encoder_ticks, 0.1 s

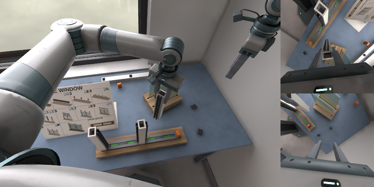R joints 95 44 -88 102 94 -95 -7, 610 -250 403, 0 0 -100, 91 -42 0, 52. L joints 81 19 -91 112 80 -90 -108, 499 9 274, 0 0 -100, 37 93 0, 40. Torso joints 870. Base. Head 14 54. Camera 128 16 806, 57 14 -81, 24 -97 0
3127,2552,1049,3207,3122,973,1963,52,2970,2262,1015,3326,2964,1023,817,40,870,0,0,2048,2207,2662

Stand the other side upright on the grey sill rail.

3126,2553,1049,3208,3122,973,1963,52,2990,2192,1004,3322,2979,1032,628,30,871,0,0,2048,2207,2662
